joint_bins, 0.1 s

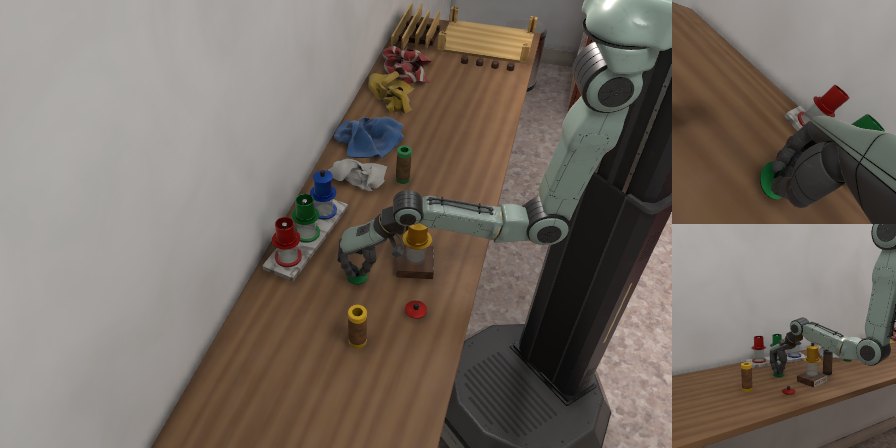R joints 33 0 102 -5 -66 8, 503 -277 882, 0 0 -100, 75 -66 0, 5, tips 20 42 149, 31 67 150, 8 66 150, -13 48 76. Torso joints 765. Base. Camera 1110 680 2180, -35 -62 -70, -85 52 -3

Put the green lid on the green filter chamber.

128 128 130 128 126 128 0 128 127 128 128 128 128 128 128 128 128 128 127 128 128 128 128
